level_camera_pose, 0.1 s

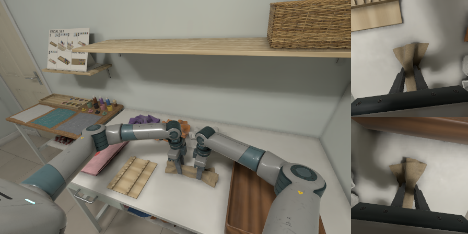R 78 717 550, -8 100 3, -37 0 -93, 27. L -17 716 588, 9 100 -4, 37 0 93, 28. Base. Camera 1533, -4 54 84, 100 7 0
R519679388492600503463500407027 L496679397509600496537500593028 B500500500

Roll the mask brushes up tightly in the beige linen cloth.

R519680388492600503463500407025 L496680397508600496537500593026
